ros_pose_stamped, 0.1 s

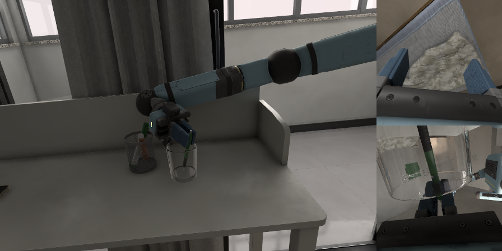R 457 -775 872, 13 93 -34, -99 14 0, 11. L 589 -26 1146, 0 0 -100, 0 100 0, 94. Camera 850 -394 1124, -67 -64 -37, -67 74 -8
right_pose: {position: {x: 0.4570, y: -0.7750, z: 0.8722}, orientation: {x: -0.536, y: 0.618, z: 0.378, w: 0.433}}
right_gripper: {position: 0.0107}
left_pose: {position: {x: 0.5894, y: -0.0261, z: 1.1462}, orientation: {x: -0.001, y: 1.000, z: 0.000, w: 0.000}}
left_gripper: {position: 0.0940}

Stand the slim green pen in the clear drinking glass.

right_pose: {position: {x: 0.4572, y: -0.7746, z: 0.8724}, orientation: {x: -0.537, y: 0.618, z: 0.377, w: 0.432}}
right_gripper: {position: 0.0257}
left_pose: {position: {x: 0.5894, y: -0.0259, z: 1.1462}, orientation: {x: -0.001, y: 1.000, z: 0.000, w: 0.000}}
